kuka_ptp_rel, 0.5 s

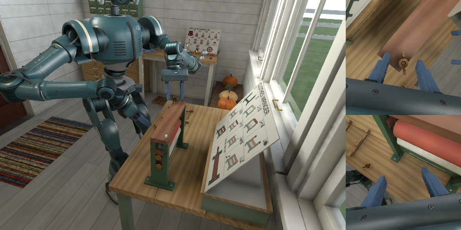R joints 39 68 -51 122 -95 53 -23, 410 -178 911, 26 59 -76, 92 -40 0, 67. L joints 60 14 -58 108 -129 100 37, 447 -26 973, 30 -26 -92, -61 -79 3, 50. Torso joints 392. Base. Camera 936 -658 1360, -53 67 -51, 77 64 4

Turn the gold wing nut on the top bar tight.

R: PTP_REL {A1 -0.09, A2 -0.02, A3 -0.05, A4 -0.02, A5 -0.10, A6 -0.09, A7 -0.02}
L: PTP_REL {A1 16.21, A2 -4.77, A3 -11.65, A4 -20.08, A5 22.69, A6 4.51, A7 10.91}
SET_torso({t1 0.8})
